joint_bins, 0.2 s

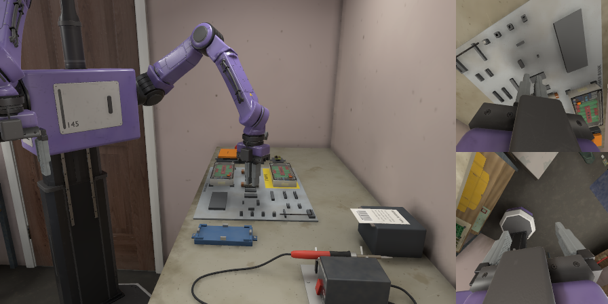R joints 169 -16 -13 121 40 -63 -8, 415 -280 229, 0 0 -100, 0 -100 0, 94. L joints 136 24 6 97 -20 -50 -60, 517 325 76, -1 0 -100, -100 -9 1, 12. Torso joints 749. Base. Camera 1125 -410 439, -67 69 -27, 72 70 -1

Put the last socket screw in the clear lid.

128 128 128 128 128 128 128 255 116 108 123 106 159 122 182 34 128 128 128 128
